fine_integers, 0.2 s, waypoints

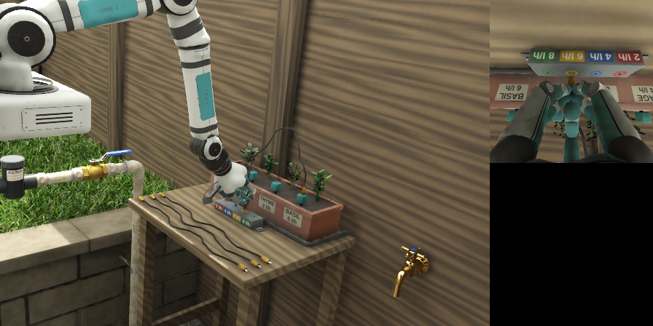R 692 -44 875, 68 -1 -74, 59 60 54, 10, tips 0 -14 146, 15 -3 147, 4 4 142, 13 -17 93, -7 -5 142. Camera -270 -1042 1432, 65 69 -31, 75 -66 10
69185,-4439,87465,10981,21835,4193,1044,0,-1353,14619,1461,-328,14729,358,375,14201,1279,-1659,9331,-677,-469,14195

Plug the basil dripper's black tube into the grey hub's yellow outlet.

68897,-4214,87120,10695,21811,3604,1028,0,-519,14152,369,-832,14175,-831,-1074,12782,1258,-1706,9395,1088,361,12772
